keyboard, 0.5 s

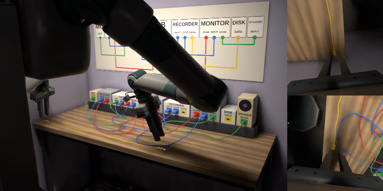R 54 451 1081, 32 95 0, 51 -17 84, 28. L -579 468 1476, -15 95 27, -53 15 -83, 28. Base. Camera 515, -1 24 97, 100 3 0

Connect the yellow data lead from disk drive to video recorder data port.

R> d1 s2 e1
